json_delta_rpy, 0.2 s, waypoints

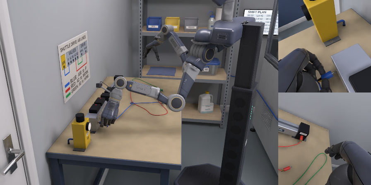R 545 -62 226, 0 0 -100, 100 0 0, 96, tips 15 -12 123, 21 106 124, 4 106 125, -13 107 122, -28 104 102. L 448 606 35, 36 -4 -93, 37 -91 18, 1, tips 18 -36 106, 18 -58 108, 6 -45 63, -10 -43 55, -22 -42 51. Base. Camera -366 1553 725, 49 -78 -38, -85 -53 0

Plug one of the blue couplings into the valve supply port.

{"right": {"position": {"x": -0.1, "y": 0.3, "z": 0.1}, "rotation": {"roll": 0.0, "pitch": -0.1, "yaw": 0.0}}, "left": {"position": {"x": 4.6, "y": 2.4, "z": 0.4}, "rotation": {"roll": -0.1, "pitch": 0.1, "yaw": 1.0}, "grip": 0.00, "thumb": {"thumb_x": 1.0, "thumb_y": -12.0, "thumb_z": -6.0}, "index": {"index_x": 2.0, "index_y": 12.0, "index_z": -7.0}, "middle": {"middle_x": 0.0, "middle_y": 1.2, "middle_z": 0.7}, "ring": {"ring_x": -0.4, "ring_y": 0.4, "ring_z": 0.4}, "little": {"little_x": 0.7, "little_y": 0.8, "little_z": 0.1}}, "base": {"forward": -0.2, "left": 0.7, "turn_left": 0.0}}
